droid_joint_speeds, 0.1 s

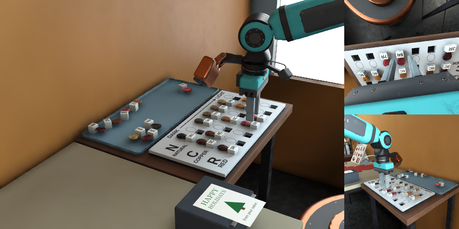R joints 5 -20 130 0 69 8, 431 -33 60, 0 0 -100, 23 97 0, 33. Base. Camera 408 996 589, 21 -86 -46, -98 -22 -3

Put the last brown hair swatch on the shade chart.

[-0.06, 0.29, -0.23, 0.02, -0.06, -1.70, 0.70, 0.000, 0.000, 0.00]
